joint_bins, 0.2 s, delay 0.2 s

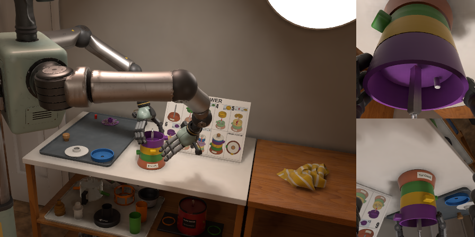R joints 96 30 -125 81 -30 30 -32, 604 -85 168, -4 54 -84, -100 -7 0, 126, tips 0 -75 145, 23 74 147, 0 74 147, -23 74 147. L joints 93 35 -121 88 -38 14 -24, 592 126 135, 8 -41 -91, 98 18 0, 104, tips 0 62 145, 23 -57 147, 0 -60 147, -23 -56 147. Torso joints 844. Base. Camera -217 -1292 937, 51 76 -39, 84 -53 6

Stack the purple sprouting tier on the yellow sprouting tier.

128 128 128 128 128 128 128 255 128 128 128 128 128 128 128 128 128 128 128 128 128 128 128 128 128 128 128 255 128 138 125 128 113 119 128 124 127 128 113 120 128 128 128 128
